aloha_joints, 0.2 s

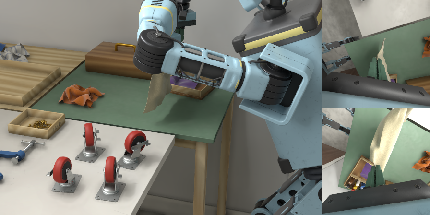R joints 148 28 -105 102 118 -85 119, 455 -100 1096, 0 1 -100, 75 66 0, 2. L joints 131 25 -86 103 106 -97 -34, 445 70 1077, 1 0 -100, 91 -41 1, 2. Torso joints 421. Base. Camera -161 1634 1748, 33 -84 -44, -93 -37 1
[2.284, 0.432, -1.504, 1.803, 1.846, -1.688, -0.593, 0.02, 2.579, 0.482, -1.828, 1.785, 2.065, -1.490, 2.069, 0.02, 0.421, 0.000, 0.000, 0.000]

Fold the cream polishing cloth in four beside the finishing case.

[2.309, 0.442, -1.474, 1.901, 1.892, -1.694, -0.497, 0.00, 2.634, 0.516, -1.825, 1.894, 2.106, -1.476, 2.133, 0.00, 0.419, 0.000, 0.000, 0.000]
